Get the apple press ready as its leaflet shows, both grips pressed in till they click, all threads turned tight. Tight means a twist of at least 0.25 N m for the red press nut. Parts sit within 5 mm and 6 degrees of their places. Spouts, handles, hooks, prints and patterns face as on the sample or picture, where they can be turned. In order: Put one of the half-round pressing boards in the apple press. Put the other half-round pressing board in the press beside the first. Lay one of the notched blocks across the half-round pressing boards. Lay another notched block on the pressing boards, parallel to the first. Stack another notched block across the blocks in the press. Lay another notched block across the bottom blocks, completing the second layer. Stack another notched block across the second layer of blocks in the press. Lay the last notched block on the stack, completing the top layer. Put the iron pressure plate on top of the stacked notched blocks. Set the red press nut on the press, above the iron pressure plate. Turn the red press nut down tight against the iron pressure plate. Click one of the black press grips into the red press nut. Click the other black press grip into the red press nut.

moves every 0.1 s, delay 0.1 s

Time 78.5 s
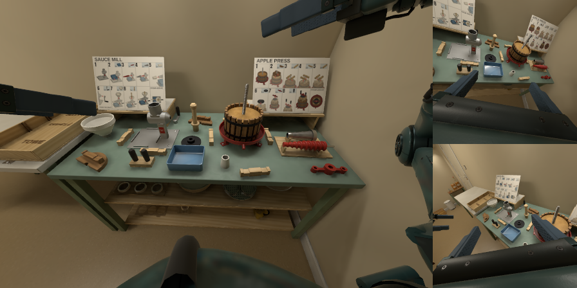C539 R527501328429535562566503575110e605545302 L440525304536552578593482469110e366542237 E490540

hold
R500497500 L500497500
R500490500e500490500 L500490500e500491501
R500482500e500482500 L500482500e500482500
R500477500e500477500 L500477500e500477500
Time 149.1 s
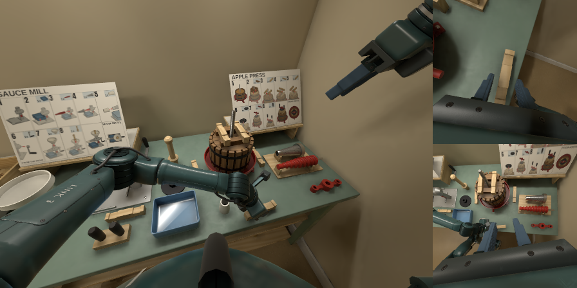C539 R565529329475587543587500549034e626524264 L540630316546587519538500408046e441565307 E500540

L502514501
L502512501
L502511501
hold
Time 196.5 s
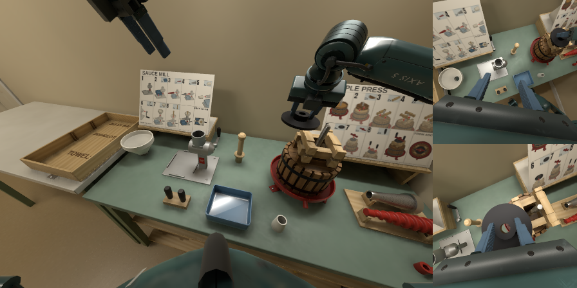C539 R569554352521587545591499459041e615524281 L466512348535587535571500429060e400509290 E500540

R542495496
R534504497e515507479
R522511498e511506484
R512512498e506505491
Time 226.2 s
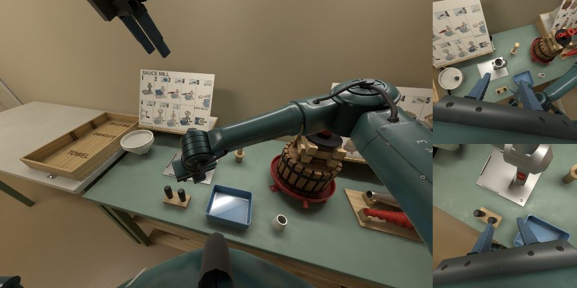C539 R480598326482590539590499544050e561530310 L466511348535587535571500429060e400509290 E500540

R478526496501494501500
R486519497500497501500
R494510499
R498503500
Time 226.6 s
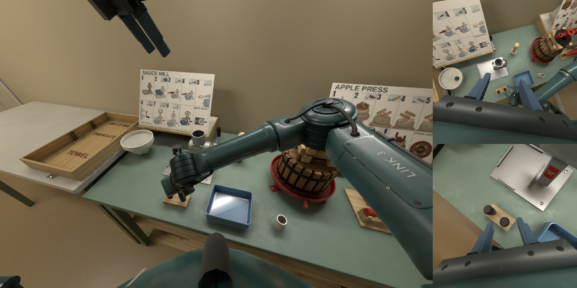C539 R467612323473588538582500558050e553538310 L466511347535587535571500429060e401509290 E500540

hold
hold
R500509501
R499518502
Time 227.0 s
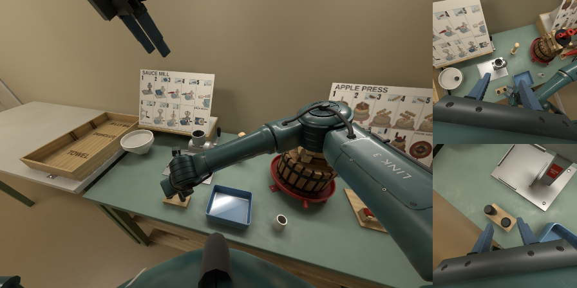C539 R467613323473588538582500558050e553539310 L466511348535587535571500429060e400509290 E500540

R498522502
R498521502
R499520502
R499518502e496507499
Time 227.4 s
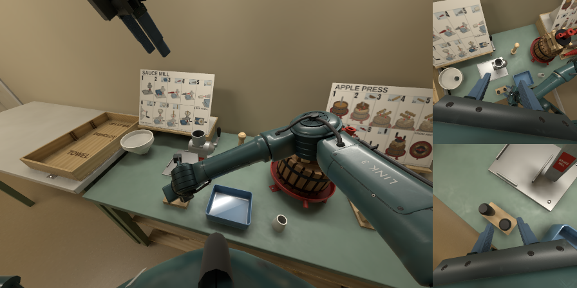C539 R466621324473588538582500558050e551544310 L466511348535587535571500429060e400509290 E500540

R499515502
R498513501
R499509501
hold
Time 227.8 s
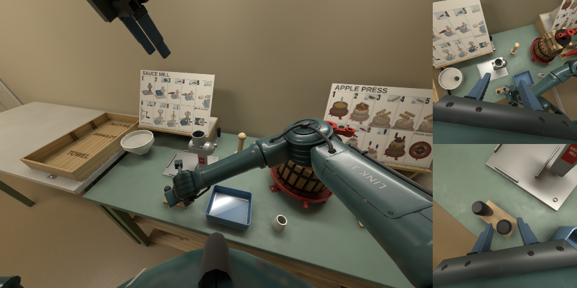C539 R465628324473588538582500558050e549548310 L466512348535587536571500429060e400509290 E500540

hold
R500500500500500500460
R501500500500500500460
R501500500500500500460
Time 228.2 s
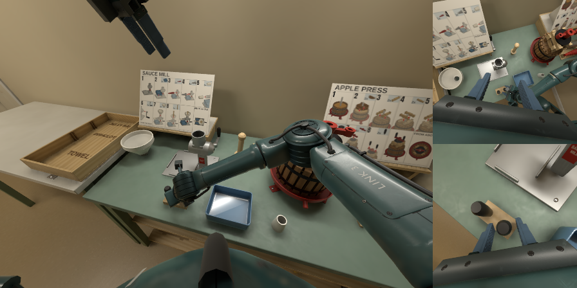C539 R465629325473588538582500558041e549549310 L466512348535587535571500429060e400509290 E500540

R500500500500500500463
hold
hold
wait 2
R500491500
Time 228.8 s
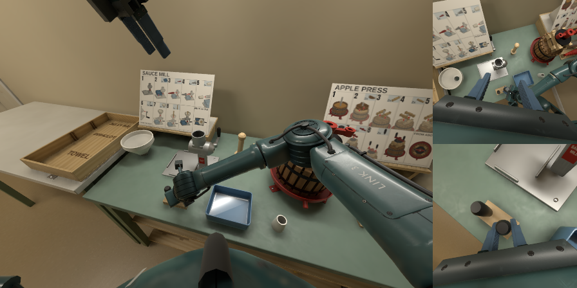C539 R465629325473588538582500558024e549549310 L466512348535587535571500429060e400509290 E500540

R500483500
R502477501
R506476501
R513472504
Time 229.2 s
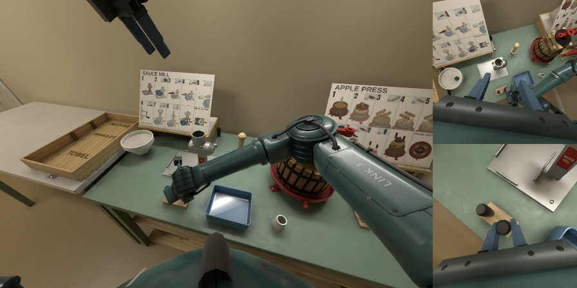C539 R466623325473588538582500558024e550545310 L466512348535587535571500429060e400509290 E500540

R521469506
R528464507e531471499
R534459509
R536458509
